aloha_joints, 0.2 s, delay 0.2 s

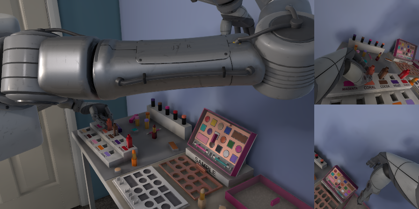R joints 70 68 -38 100 -111 88 -138, 643 -263 422, 0 0 -100, 100 0 0, 104, tips 9 -10 133, 25 112 135, 7 113 135, -11 113 131. L joints -2 31 -2 111 76 -56 19, 528 245 62, -5 -82 -57, -100 8 -2, 6, tips 16 -34 134, 18 -65 136, 7 -49 68, -11 -47 60. Torso joints 791. Camera -79 -683 614, 64 66 -39, 71 -71 -3
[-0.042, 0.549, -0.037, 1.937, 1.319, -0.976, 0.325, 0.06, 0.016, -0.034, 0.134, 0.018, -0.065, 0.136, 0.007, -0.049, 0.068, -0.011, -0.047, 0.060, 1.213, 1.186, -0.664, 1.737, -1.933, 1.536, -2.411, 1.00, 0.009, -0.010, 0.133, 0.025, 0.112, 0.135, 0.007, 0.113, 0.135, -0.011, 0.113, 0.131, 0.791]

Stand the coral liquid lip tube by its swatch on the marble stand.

[-0.045, 0.544, -0.038, 1.937, 1.310, -0.970, 0.328, 0.09, 0.016, -0.032, 0.134, 0.019, -0.068, 0.136, 0.007, -0.049, 0.068, -0.011, -0.046, 0.060, 1.213, 1.185, -0.664, 1.737, -1.933, 1.536, -2.411, 1.00, 0.009, -0.010, 0.133, 0.025, 0.112, 0.135, 0.007, 0.113, 0.135, -0.011, 0.113, 0.131, 0.791]
